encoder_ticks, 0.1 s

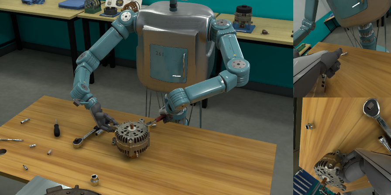R joints 52 34 -51 74 -79 61 -69, 563 -92 130, 13 99 1, 0 1 -100, 7, tips 18 38 123, 22 67 126, 4 53 121. L joints 81 30 -90 78 112 -76 -73, 448 119 99, -10 12 -99, 47 88 6, 0, tips 54 -100 78, 24 -43 57, 5 -40 54. Torso joints 288. Base. Camera 1671 512 958, -81 -33 -48, -38 93 -1
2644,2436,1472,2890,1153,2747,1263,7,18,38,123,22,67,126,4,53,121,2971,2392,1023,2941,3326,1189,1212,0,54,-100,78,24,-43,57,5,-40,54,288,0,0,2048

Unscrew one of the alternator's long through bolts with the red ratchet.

2642,2433,1472,2882,1154,2748,1257,0,22,68,107,20,47,120,4,53,122,2991,2274,1019,2681,3321,962,863,0,54,-100,78,23,-48,55,5,-46,52,288,0,0,2048
